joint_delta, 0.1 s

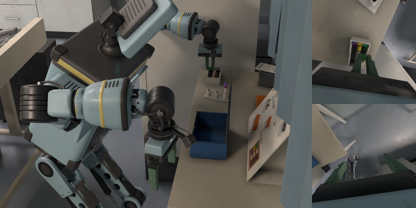R joints 3 130 31 92 126 -89 21, 479 -411 302, 0 0 -100, 0 -100 0, 110. L joints 114 110 -90 109 82 -88 -78, 275 642 85, -4 13 -99, -97 -23 1, 14. Torso joints 394. Base. Camera 873 -1289 1085, -36 78 -51, 92 40 -4

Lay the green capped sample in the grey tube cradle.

L499501494497503510498499 B500500500
